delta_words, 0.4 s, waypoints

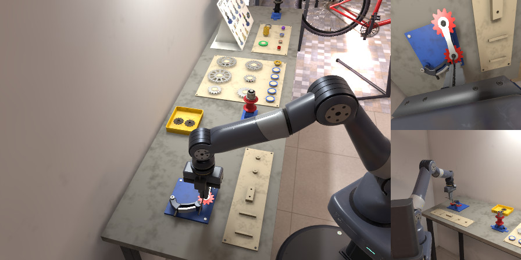R -9 828 607, 0 100 0, 96 0 -27, 3. Base. Camera 929, -3 67 74, 100 4 0

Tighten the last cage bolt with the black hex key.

R left 2 down 1 away 1 cw 7 close 2 B500500500
